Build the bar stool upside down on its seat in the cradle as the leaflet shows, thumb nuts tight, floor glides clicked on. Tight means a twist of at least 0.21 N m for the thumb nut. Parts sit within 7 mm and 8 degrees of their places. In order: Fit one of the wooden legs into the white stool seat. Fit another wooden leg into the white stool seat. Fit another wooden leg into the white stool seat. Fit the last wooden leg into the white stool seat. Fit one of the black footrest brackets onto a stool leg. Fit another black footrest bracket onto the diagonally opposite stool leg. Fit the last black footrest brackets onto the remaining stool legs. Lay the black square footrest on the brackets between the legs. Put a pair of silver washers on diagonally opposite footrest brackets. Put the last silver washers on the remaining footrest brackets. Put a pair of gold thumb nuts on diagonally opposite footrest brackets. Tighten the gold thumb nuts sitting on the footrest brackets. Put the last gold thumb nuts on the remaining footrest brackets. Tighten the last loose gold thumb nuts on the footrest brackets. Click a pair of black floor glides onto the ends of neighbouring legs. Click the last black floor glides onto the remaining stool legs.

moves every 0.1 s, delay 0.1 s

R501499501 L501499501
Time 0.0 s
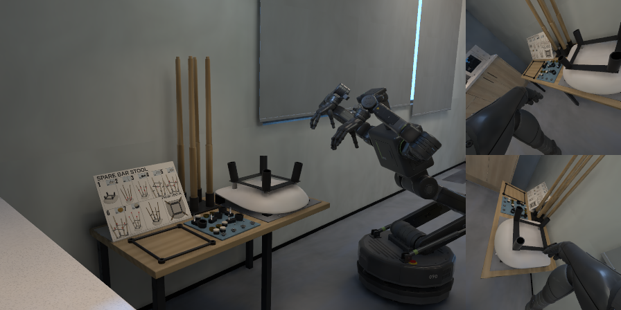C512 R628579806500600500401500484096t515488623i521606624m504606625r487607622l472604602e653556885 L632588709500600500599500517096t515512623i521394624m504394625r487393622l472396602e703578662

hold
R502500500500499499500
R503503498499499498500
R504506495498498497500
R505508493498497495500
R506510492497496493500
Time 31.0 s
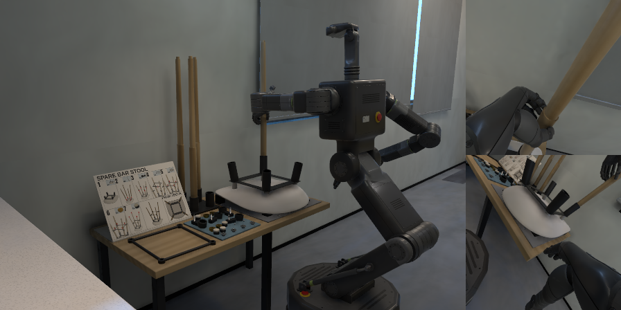C512 R655660774484599505406483529096t515488623i521606624m504606625r487607622l472604602e736578722 L546571835531569566593493463033t516479624i521430626m504431626r488437621l472436609e534538718

Lt499509499i500491499m500490499r500488500l500487500
Lt500511500i500488500m500487500r500487501l500484500
Lt500507500m500491500r500486500l501488500
Li500496500m500496500r500491500
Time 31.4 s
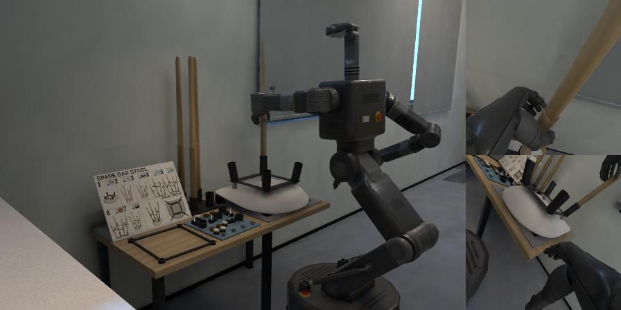C512 R655660774484599505406483529096t515488623i521606624m504606625r487607622l472604602e736578722 L546571835531569566593493463052t515487624i521421626m504420625r488425622l472422609e534538718

Ll500496500
L499498498
L494492488t500499500
L488486476
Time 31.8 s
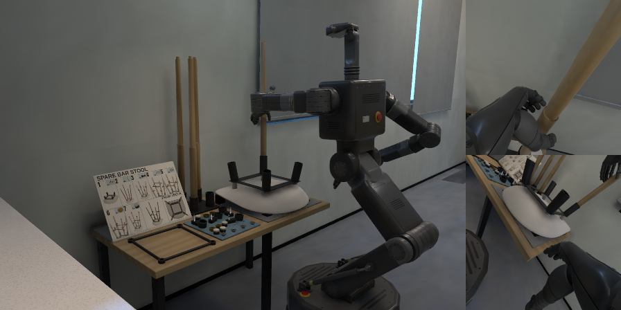C512 R655660774484599505406483529096t515488623i521606624m504606625r487607622l472604602e736578722 L546571835531569566593493463059t515491624i521417626m504416625r488416622l472414609e534538718

L482484466e471492472
L480487462501499499500e470493467
L474496459502498498500e469500461
L468506458503498497500e470508456
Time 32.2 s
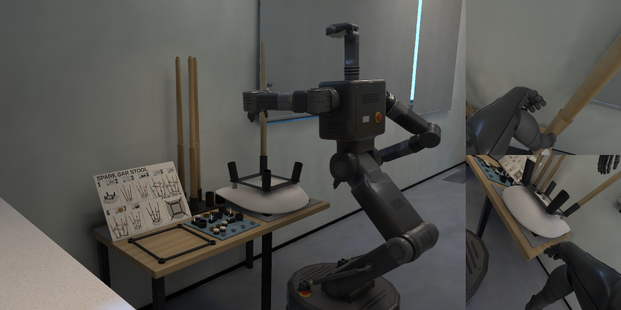C512 R655660774484599505406483529096t515488623i521606624m504606625r487607622l472604602e736578722 L540566823531568567593493464058t515490624i521417626m504416625r488416622l472414609e523535708

L464514457504497496500e472514452
L463516457505497496500e476516450
L464518457505497497500e480517450
L465518457505496497500e484515450
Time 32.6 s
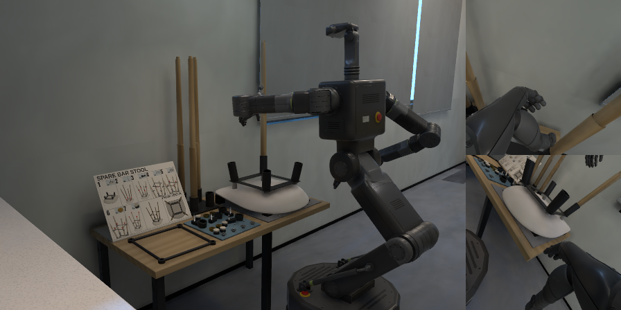C512 R655660774484599505406483529096t515488623i521606624m504606625r487607622l472604602e736577722 L526570807531563572594491468058t515490624i521417626m504416625r488416622l472414609e512540689

L467519457505495497500e488515451
L467518456505494498500e492514451
L469518455504494499500e495513451
L470517455504493499500e498511452
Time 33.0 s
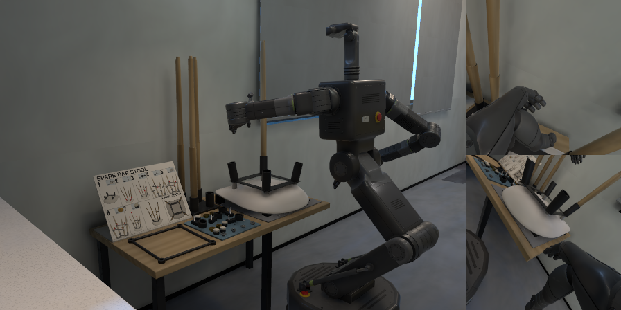C512 R655660773484599505406483529096t515488623i521606624m504606625r487607622l472604602e736577722 L512577789527557578596490474058t515490624i521417626m504416625r488416622l472414609e506546669

L472517454504492500500e500509452
L473516453504491501500
L474515453503490501500
L472513453502489501500
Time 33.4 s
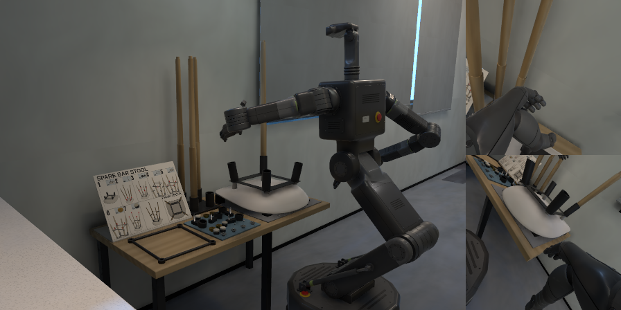C512 R655660773484599505406483529096t515488623i521606624m504606625r487607622l472604602e736578722 L500584770518552583598491484058t515490624i521417626m504416625r488416622l472414609e506550649

L470511454501489502500e507498463
L468510456501488502500e507495466
L467509458501488502500e508495470
L465508459501488502500e508495473
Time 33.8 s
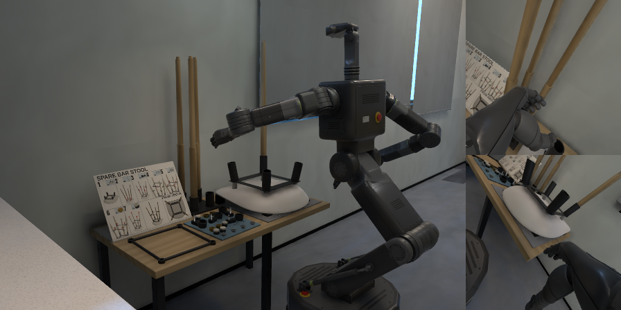C512 R655660773484599505406483529096t515488623i521606624m504606625r487607622l472604602e736578722 L488588751504550586600494499058t515490624i521417626m504416625r488416622l472414609e509550633

L463507460500487502500e507493477
L462507460499487502500
L461506464499487502500
L460507468499487503500
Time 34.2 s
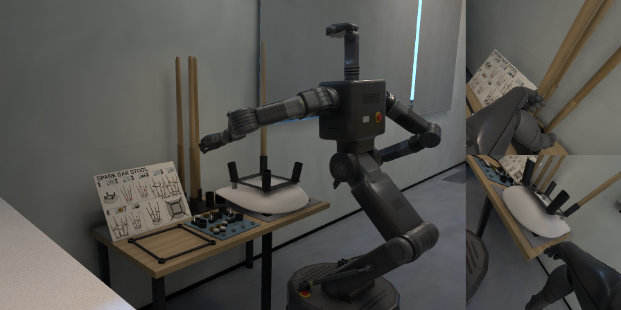C512 R655660773484599505406483529096t515488623i521606624m504606625r487607622l472604602e736577722 L473591734487550586599497517058t515490624i521417626m504416625r488416622l472414609e512548623

L464508481499489502500
L472508493499492501500
L484505501
hold
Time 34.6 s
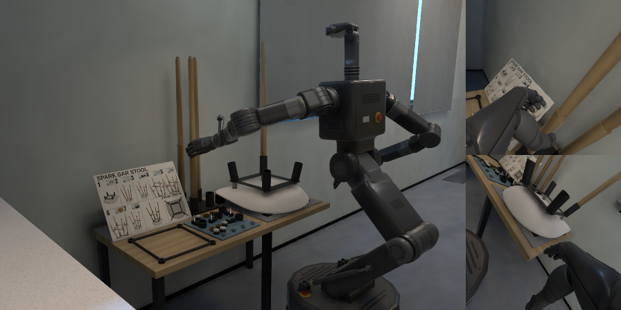C512 R655660773484599505406483529096t515488623i521606624m504606625r487607622l472604602e736578722 L458594725473550582595500531058t515490624i521417626m504416625r488416622l472414609e513548622

L499499501
hold
hold
hold
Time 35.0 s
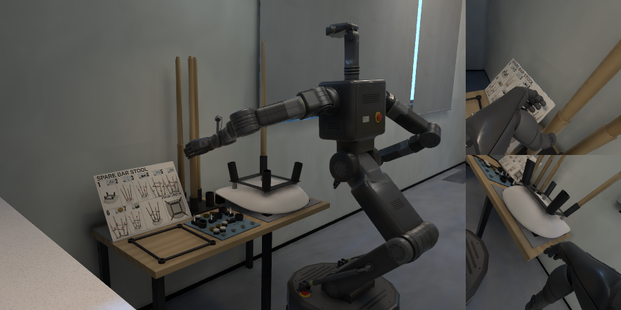C512 R655660773484599505406483529096t515488623i521606624m504606625r487607622l472604602e736577722 L456595725472550582595500532058t515490624i521417626m504416625r488416622l472414609e512549623

hold
L500501503
hold
L500501503
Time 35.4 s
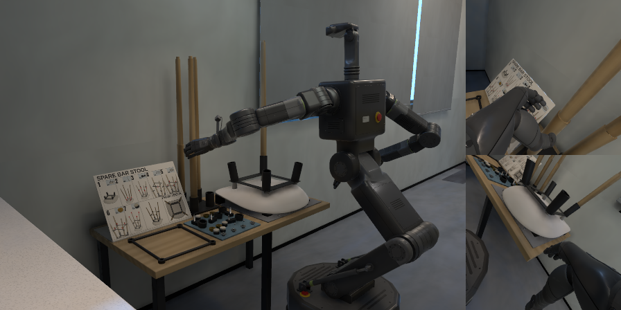C512 R655660773484599505406483529096t515488623i521606624m504606625r487607622l472604602e736578722 L456595725472550582595500532058t515490624i521417626m504416625r488416622l472414609e512549623

hold
hold
hold
L497502508t500496500i500504500m500504500r500504500l500504500
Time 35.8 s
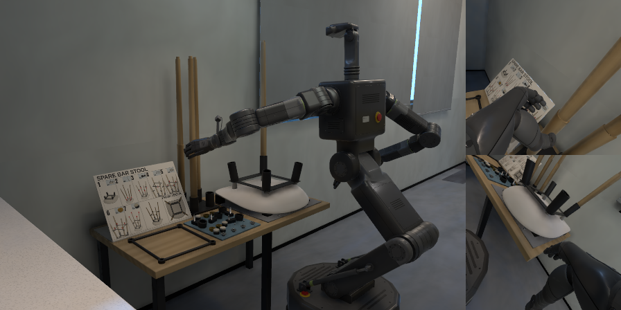C512 R655660773484599505406483529096t515488623i521606624m504606625r487607622l472604602e736577722 L456595726472550582595500533058t515490624i521417626m504416625r488416622l472414609e512549624

L494504516t500494500i500502500m500501500
L493505521t501482498i500508499m500504499
L492506521t500497500i500502500m500501500e498517518
L493506520t500504500m500502500e500519517
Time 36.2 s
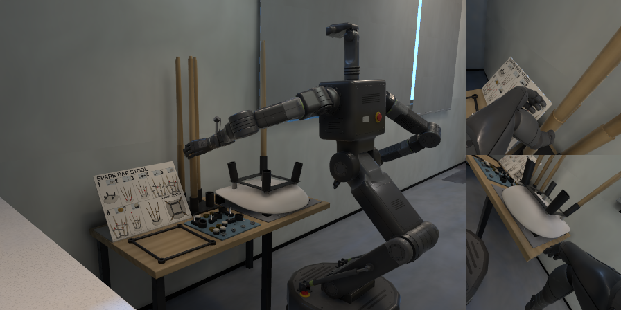C512 R655660773484599505406483529096t515488623i521606624m504606625r487607622l472604602e736578722 L454596731472550582595500532047t515481624i521421625m504419625r488420622l472418609e511552628

L494506517i500498500
L495502511
L498501505
hold
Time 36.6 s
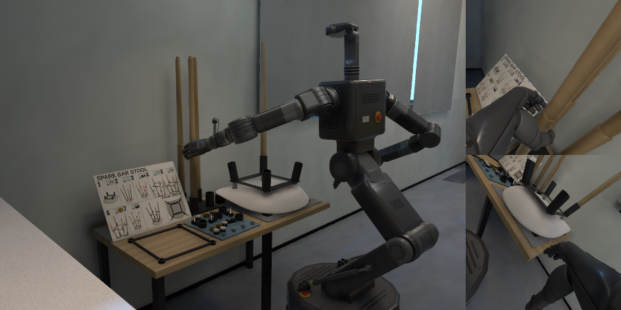C512 R655660773484599505406483529096t515488623i521606624m504606625r487607622l472604602e736577722 L452599737472550582595500532049t515485624i521421625m504421625r488420622l472418609e511557634

Lt500497500i500503500m500502500r500503500l500503500
Lt500495500i500505500m500505500r500505500l500505500
Li500505500r500505500l500505500
Lt500496500i500505500m500505500r500505500l500505500
